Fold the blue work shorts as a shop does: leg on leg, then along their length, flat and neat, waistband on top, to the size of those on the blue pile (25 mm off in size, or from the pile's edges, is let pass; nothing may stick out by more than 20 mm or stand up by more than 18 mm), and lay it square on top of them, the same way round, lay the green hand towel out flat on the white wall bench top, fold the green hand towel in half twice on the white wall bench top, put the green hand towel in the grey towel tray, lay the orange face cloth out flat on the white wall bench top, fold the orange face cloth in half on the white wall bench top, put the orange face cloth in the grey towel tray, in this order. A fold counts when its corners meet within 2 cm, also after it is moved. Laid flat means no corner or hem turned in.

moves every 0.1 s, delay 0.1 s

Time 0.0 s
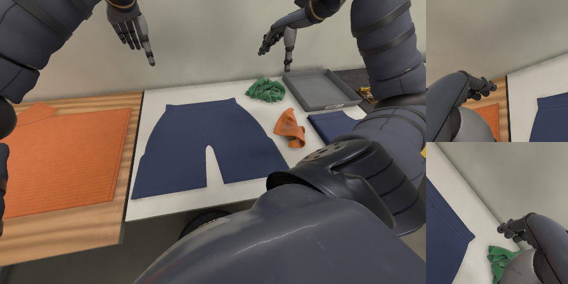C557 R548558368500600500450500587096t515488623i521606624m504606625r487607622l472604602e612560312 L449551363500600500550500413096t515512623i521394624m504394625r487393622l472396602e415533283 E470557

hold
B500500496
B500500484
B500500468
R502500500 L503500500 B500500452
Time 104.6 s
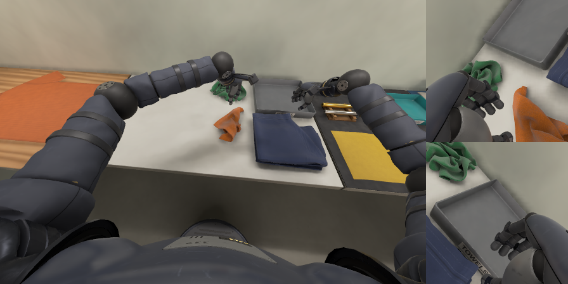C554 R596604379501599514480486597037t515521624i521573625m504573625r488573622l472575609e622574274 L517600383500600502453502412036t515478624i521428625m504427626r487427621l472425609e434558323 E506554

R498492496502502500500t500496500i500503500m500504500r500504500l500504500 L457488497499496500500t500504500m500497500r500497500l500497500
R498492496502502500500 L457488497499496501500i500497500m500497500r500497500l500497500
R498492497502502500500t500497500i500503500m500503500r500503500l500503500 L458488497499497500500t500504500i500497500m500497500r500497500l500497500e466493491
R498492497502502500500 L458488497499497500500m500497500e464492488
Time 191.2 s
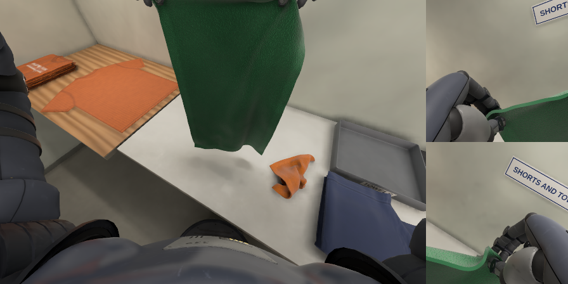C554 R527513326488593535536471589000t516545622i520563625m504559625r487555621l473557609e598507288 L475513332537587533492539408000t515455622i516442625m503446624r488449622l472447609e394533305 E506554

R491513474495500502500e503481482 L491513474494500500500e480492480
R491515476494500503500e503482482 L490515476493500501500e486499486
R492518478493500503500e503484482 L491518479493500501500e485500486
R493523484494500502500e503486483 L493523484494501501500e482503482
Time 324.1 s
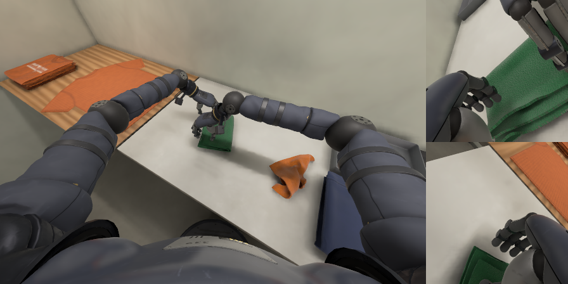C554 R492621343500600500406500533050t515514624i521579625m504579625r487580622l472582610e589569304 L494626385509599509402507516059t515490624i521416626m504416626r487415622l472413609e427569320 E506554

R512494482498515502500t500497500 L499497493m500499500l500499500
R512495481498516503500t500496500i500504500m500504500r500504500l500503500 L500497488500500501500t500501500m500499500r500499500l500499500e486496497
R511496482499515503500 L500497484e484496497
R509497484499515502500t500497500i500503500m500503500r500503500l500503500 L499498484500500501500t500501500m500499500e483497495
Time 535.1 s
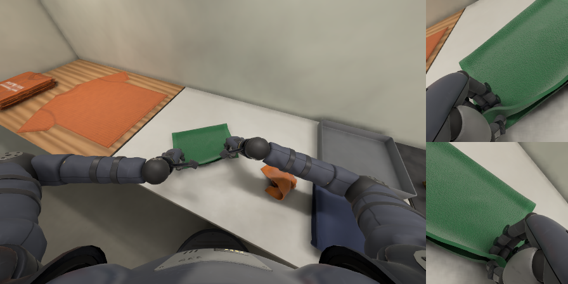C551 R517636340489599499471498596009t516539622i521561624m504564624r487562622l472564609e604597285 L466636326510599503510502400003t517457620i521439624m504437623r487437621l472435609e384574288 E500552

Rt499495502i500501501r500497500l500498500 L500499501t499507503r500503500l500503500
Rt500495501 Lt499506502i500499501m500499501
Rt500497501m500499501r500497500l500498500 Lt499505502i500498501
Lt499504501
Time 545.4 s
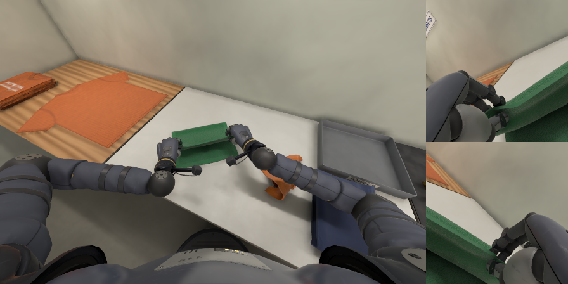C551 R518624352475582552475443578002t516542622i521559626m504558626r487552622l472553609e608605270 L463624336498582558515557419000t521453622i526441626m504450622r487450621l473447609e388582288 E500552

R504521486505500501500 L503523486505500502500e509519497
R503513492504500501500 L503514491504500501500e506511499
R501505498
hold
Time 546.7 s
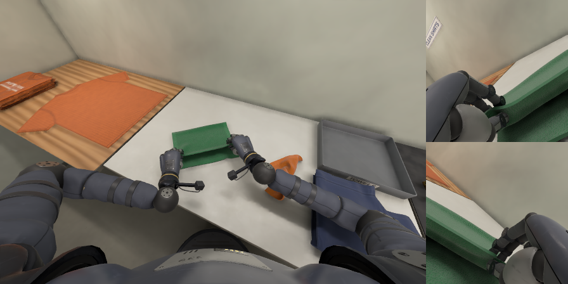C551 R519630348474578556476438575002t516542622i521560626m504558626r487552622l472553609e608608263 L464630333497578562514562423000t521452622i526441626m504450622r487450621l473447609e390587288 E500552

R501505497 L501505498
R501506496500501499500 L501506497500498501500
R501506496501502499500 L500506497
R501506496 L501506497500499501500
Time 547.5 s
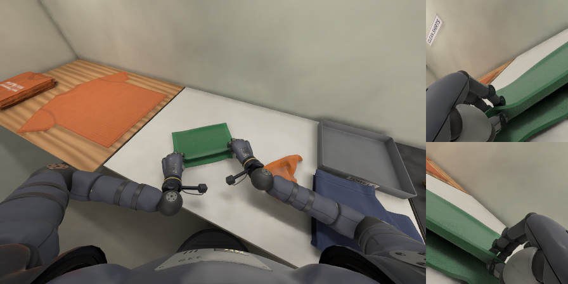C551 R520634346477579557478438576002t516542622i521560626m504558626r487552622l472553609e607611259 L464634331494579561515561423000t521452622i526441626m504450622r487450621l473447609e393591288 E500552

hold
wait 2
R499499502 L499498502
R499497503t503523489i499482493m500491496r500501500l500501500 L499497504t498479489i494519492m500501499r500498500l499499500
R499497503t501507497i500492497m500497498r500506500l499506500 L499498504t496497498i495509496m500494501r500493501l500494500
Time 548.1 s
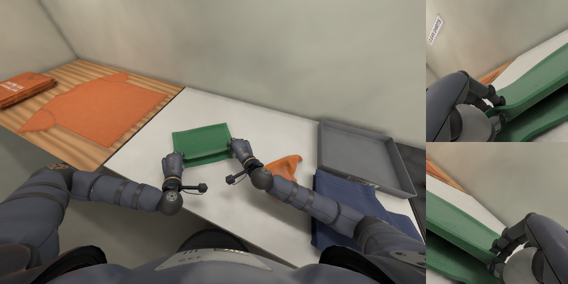C551 R520633346477579557478438576002t516542622i521560626m504558626r487552622l472553609e607611260 L464633332494579561516562423000t521452622i526441626m504449622r487449621l473447609e393590288 E500552

R499498503t499494501i500499499m500502499r500508500l500507500 L499498503t494510502i496503499m500492503r500492500l500492500
R500499502t499485502i500506499m500508499r501512500l500510500 L499498502t495521503i496494499m500485503r500488500l500488500
R500499501t499489502i500503499m500503499r501505500l500506500 Lt496517503i497500499m500492503r500495500l500495500
R500499498499500499500t499484501i500510500m500509500r500509500l500509500 L501499498499500500500t498519501i498490499m500488501r500491500l500489500
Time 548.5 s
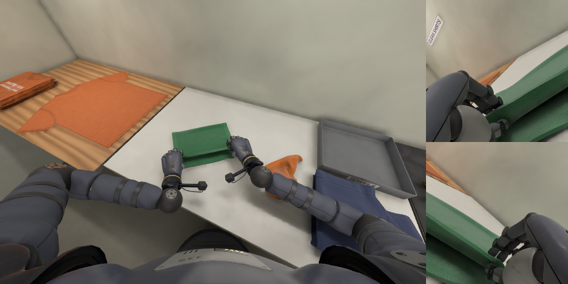C551 R519632347477579557478438575017t515531624i521563625m504564625r488563622l472563609e606611261 L464633332494579561516562423015t515468624i522438625m504437625r487438622l472436609e393590288 E500552

R501499495498500499500t500495500i500504500m500503500r500504500l501506500 L502499495498500500500t499504500i499498500m500498500r500497500l500496500
R502498492497500499500t500493500i500508500m500508500r500509500l501510500e506494503 L502499492497500499500t500507500i500491500m500492499r500490500l500490500
R502498491496500499500t500499500i500503500m500503500r500504500l501505500 L502498490496500499500t501501500i500497500m500498499r500496500l500497500
R502498490496500499500t500495500i500506500m500506500r500507500l500507500 L502498490496500499500t501506500i500492500m500493500r500492500l500492500
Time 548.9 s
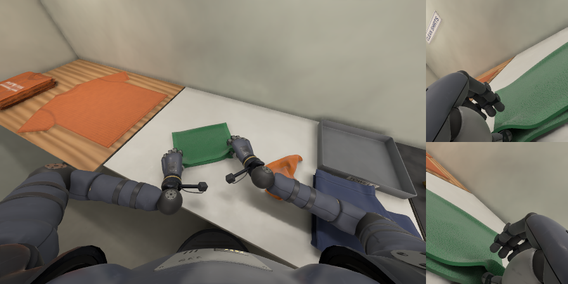C551 R520632344478581554477442578032t515523624i521570625m504570625r488571622l473573609e608609262 L464632329494581558516558420030t515476624i521431625m504430625r487430622l472428609e393590288 E500552

R503499489495500499500r500503500 L503498490496500499500t500502500i500497500m500498500r500497500l500497500e501499502
R502498490494500499500t500494500i500506500m500506500r500506500l500506500 L503498490494500499500t500507500i500493500m500494500r500493500l500493500
R502496493494500499500t500496500i500503500m500503500r500503500l500503500 L503496492493500498500t500503500i500497500m500497500r500497500l500497500
R501492496493500498500t500495500i500504500m500504500r500504500l500504500 L501492496493500498500t500506500i500495500m500494500r500495500l500495500
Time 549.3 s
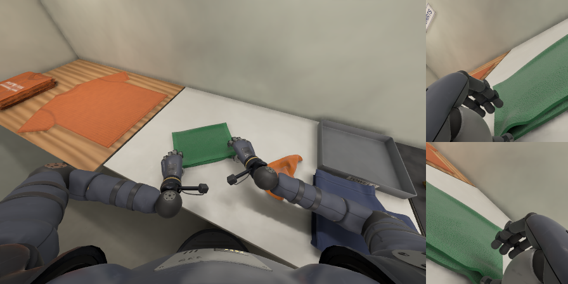C551 R521631340480586547476449582043t515518624i521576625m504576625r488576622l473578609e610606262 L466631325496586551517551416041t515481624i521425625m504425625r487424622l472422609e393590288 E500552

R500489499493500498500 L500489500494500498500
R499492500r500502500 L500492501t500503500
hold
R500499500 L500499500500500500500
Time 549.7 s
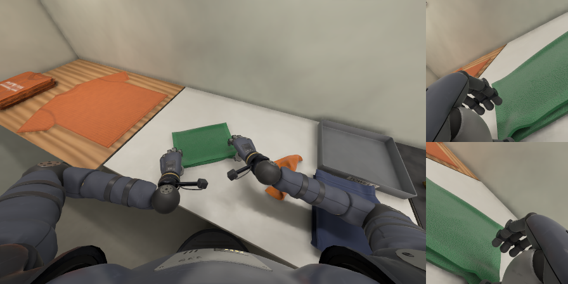C551 R521628340481589542475454585048t514515624i521578625m504578625r488579622l472580609e611604266 L466629325497589546518546413048t515485624i521422625m504421625r487422622l472419609e392588288 E500552

hold
L499500501499501500500
R498499503498501499500 L499498506498505501500
R496498506496503499500t501500500 L498496511497510502500m500501500
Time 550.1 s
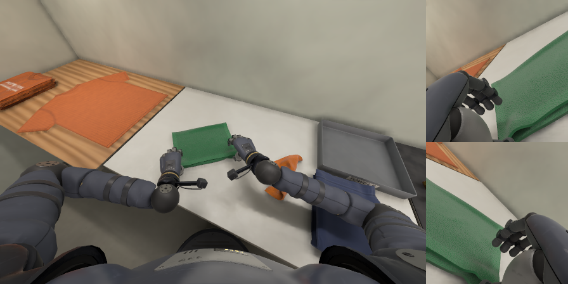C551 R521628340482589541475455586048t514515624i521578625m504578625r488579622l472581609e610605267 L466628326498589545515545412048t515485624i521422625m504421625r487422622l472419609e390586288 E500552

R495498507495503499500 L498496514496513503500e483475497
R495498507495503499500 L498497515495513503500
R496499506495504499500 L498497514495513503500
R496498506495504500500t500501500 L498497514495513503500t500499500
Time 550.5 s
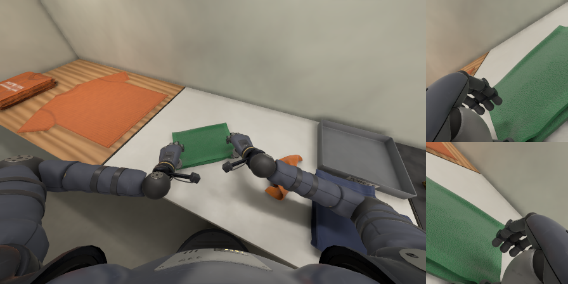C551 R519627343485592535479462590048t515515624i521578625m504578625r488579622l472581609e605606272 L465627332502592539496539408048t515485624i521422625m504422625r487422622l472419609e383576286 E500552

R496498506495503499500 L498497513496513502500
R496498507495503499500 L498497513496513502500
R496499506495503499500 L498498513495513503500
R496499506495503499500r500499500l500499500 L499498513495513503500l500501500
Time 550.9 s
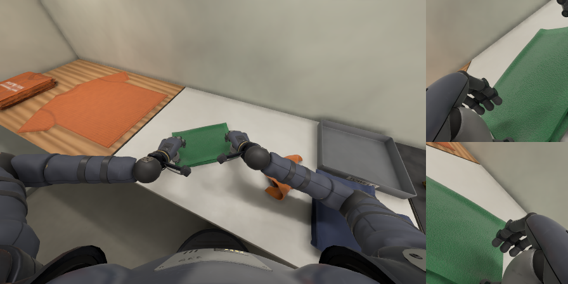C551 R517627345487595529483469594047t515516624i521578625m504578625r488579622l472581609e601606277 L465626337505595531476532408047t515484624i521422625m504422625r487422622l472419609e379569284 E500552

R497499505495504499500i500499500m500499500 L499498512496513502500e495481499
R497499505496504499500 L498498512496512502500e496482500
R497499505496503499500 L498498512495512503500
R497500504495503499500i500500501 L499499511495513503500t500499500i500501500r500501500
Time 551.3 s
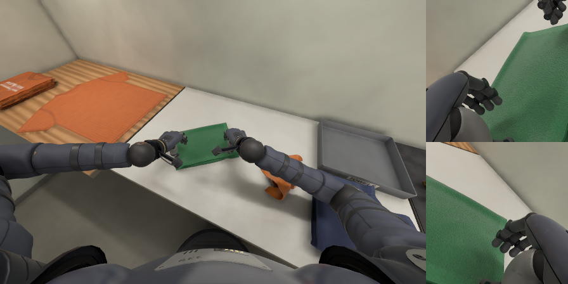C551 R516627347490597523488476596046t515516624i521577625m504577625r488578622l472580609e596606281 L464626342506597524458524412047t515484624i521422625m504422625r487422622l472420609e377561284 E500552

R498499503495503500500 L499499511496513502500m500501500
R498499503495503499500 L499499511496513502500
R498499503495504499500i500499500e492496510 L499499510495513503500
R498500502495504499500 L499500510495513503500
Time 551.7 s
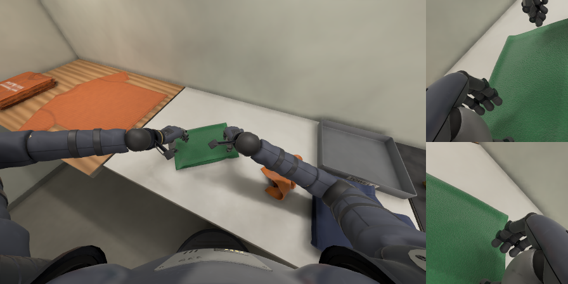C551 R515626348492598516493484598046t515516624i521577626m504577625r488578622l472580609e593606285 L464625347506599516441516421045t515484624i521423625m504423625r487422622l472420609e378554286 E500552

R500500502495503499500t500501500 L500500510495513503500
R499500501495503499500 L500500511495513503500
R500501501496503499500 L499501514496512503500
R500503501496503499500 L498503516496512503500e518481516
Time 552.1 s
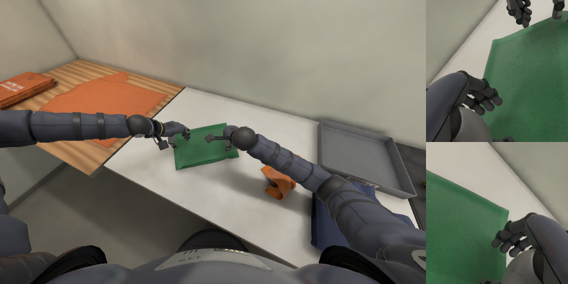C551 R515627349494599509497491600046t515517624i521577626m504577625r488578622l472580609e589605288 L463626351504600508426508433045t515483624i521423625m504423625r487422622l472420609e384543293 E500552

R500504501495503500500 L498505517496512503500e515497514
R500506501495504500500 L498507517496512503500e509514510
R500508501495504499500 L499510515495513502500
R500510500495503499500 L499512513495514502500
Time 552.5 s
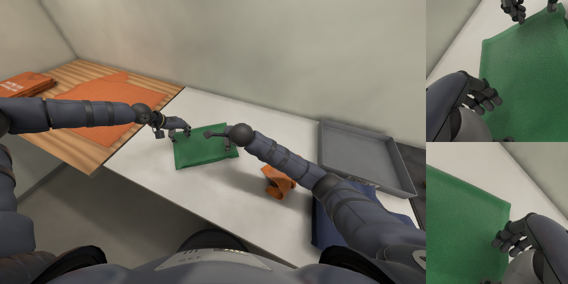C551 R515629349495600502503498600045t515517624i521577626m504577625r488578622l472580609e587605289 L462628359501600501415501447045t515483624i521423625m504423625r487422622l472420609e389546298 E500552

R500511500495503499500 L499513512495513502500
R500511500495503499500 L500513510496512503500
R500507500 L501509506498508502500
R500503500
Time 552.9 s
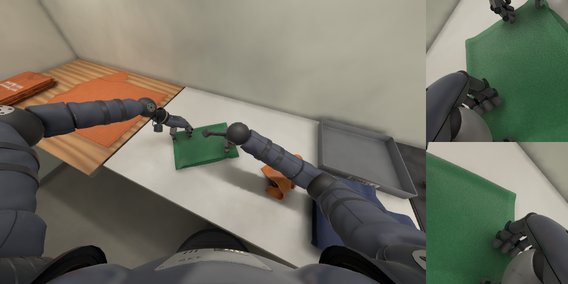C551 R515633349496600496506505600045t515517624i521577626m504577625r488578622l472580609e584606289 L462633362497600495408496462045t515483624i521423625m504423625r487422622l472420609e394554301 E500552

L500500500500501500500
hold
hold
L500500500
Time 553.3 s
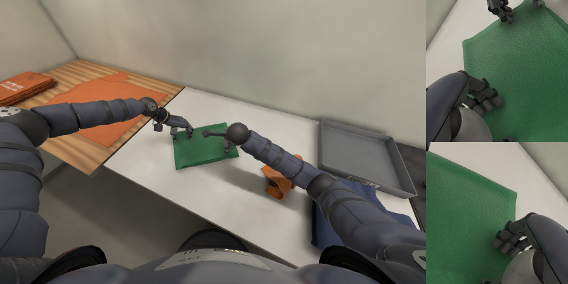C551 R515633349496600496506504600045t515517624i521577626m504577625r488578622l472580609e584606290 L462633363497600495407496463045t515483624i521423625m504423625r487422622l472420609e394555302 E500552

hold
R500500500
R500502500 L500502500
R500504500 L500504500
R500504500 L500504500
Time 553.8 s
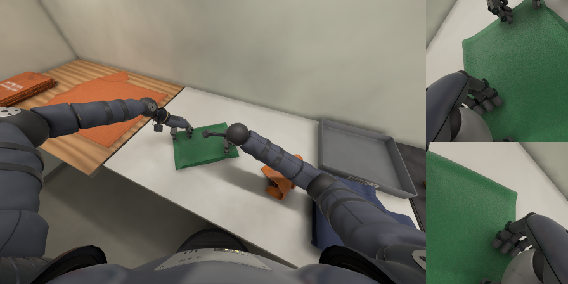C551 R515634349496600496506504600045t515517624i521577626m504577625r488578622l472580609e584607289 L462634363497600495407496463045t515483624i521423625m504423625r487422622l472420609e394555302 E500552

R500503500 L500503500
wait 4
R500501500i500500499
hold
hold
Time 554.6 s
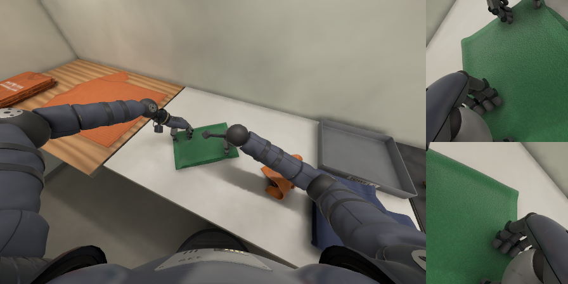C551 R515635349496600496506504600045t515517624i521577625m504577625r488578622l472580609e585607289 L462635363497600495407496463045t515483624i521423625m504423625r487422622l472420609e394556302 E500552

hold
R500501501 L500501499500499500500
R500501503500498500500 L500501498500498500500i501500500
R501501505500496500500i501500501m500500501 L500501497500496500500
R503501507500494500500 L500501495500494500500m501499501
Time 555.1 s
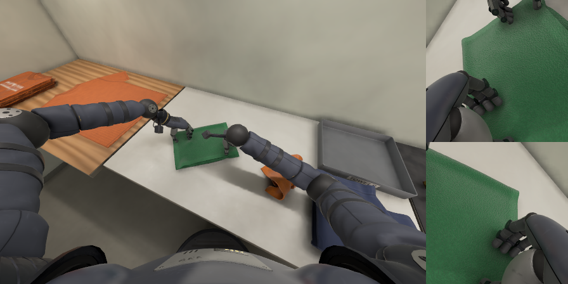C551 R515635350496600496504504600045t515517624i521576625m504576625r488578622l472580609e585606289 L462635362498600495408496461045t515483624i521423625m504423625r487422622l472420609e393555301 E500552

R504501510500492500500 L499501494500492500500
R504501512499490500500i500501500 L500501493499490500500e497485498
R504501515500488500500 L501501492499488501500e499481499
R503501517500487500500m500502500 L502501490500486501500i499500500e500484500
